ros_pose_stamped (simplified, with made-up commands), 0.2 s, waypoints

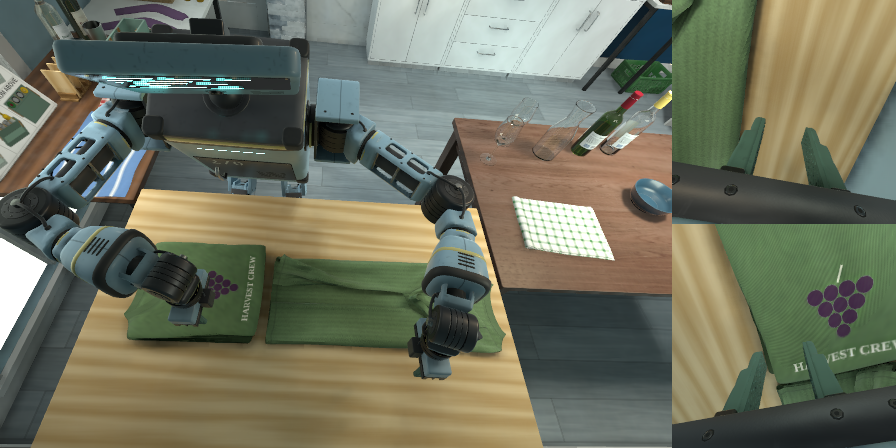R 503 -43 135, 0 1 -100, -100 0 0, 40. L 599 468 135, 14 -1 -99, 99 -1 14, 40. Base. Camera 702 214 890, -52 6 -85, -2 100 9
right_pose: {position: {x: 0.5034, y: -0.0429, z: 0.1350}, orientation: {x: -0.708, y: 0.707, z: 0.004, w: 0.002}}
right_gripper: {position: 0.0403}
left_pose: {position: {x: 0.5991, y: 0.4675, z: 0.1355}, orientation: {x: 0.707, y: 0.703, z: 0.048, w: 0.054}}
left_gripper: {position: 0.0401}
base: {forward: 0.0000, left: 0.0000, turn_left: 0.000}

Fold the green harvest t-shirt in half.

right_pose: {position: {x: 0.5026, y: -0.0418, z: 0.1353}, orientation: {x: -0.708, y: 0.707, z: 0.003, w: 0.002}}
left_pose: {position: {x: 0.5985, y: 0.4686, z: 0.1353}, orientation: {x: 0.707, y: 0.703, z: 0.047, w: 0.055}}
base: {forward: 0.0089, left: -0.0117, turn_left: -0.001}
